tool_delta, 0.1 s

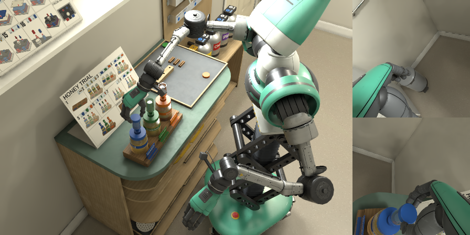R -174 1039 934, -1 100 -1, -87 -1 -50, 35, tips 15 21 124, 24 71 125, 6 71 125, -10 43 56, -22 42 51. L 71 1113 550, 1 100 -1, 79 0 61, 96, tips 15 12 123, 21 -106 124, 4 -106 125, -12 -107 122, -28 -104 102. Base. Camera 2083, 0 74 67, 100 1 0

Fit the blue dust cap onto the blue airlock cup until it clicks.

R500500503500500500483t503537487i498481494m500482493r500500500l500500501 L500500500 B500500500
